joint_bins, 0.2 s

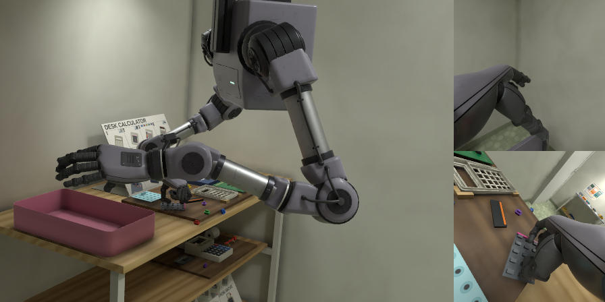R joints -33 47 99 60 -96 -156, 97 -499 810, 0 1 -100, -94 35 0, 17, tips 16 24 109, 23 68 109, 5 43 74, -11 40 66, -27 37 60. L joints -25 20 138 14 -30 44, 436 250 1125, 61 -53 -59, -79 -33 -52, 96, tips 15 12 123, 26 -105 124, 5 -106 125, -16 -106 122, -40 -102 103. Torso joints 574. Base. Camera 480 1364 1433, -28 -94 -21, -96 27 7

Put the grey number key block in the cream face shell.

132 123 123 123 127 124 44 128 128 128 128 128 128 128 128 128 128 128 128 128 128 128 128 129 128 127 129 129 255 128 128 128 128 128 128 128 128 128 128 128 128 128 128 128 128 128 128 128
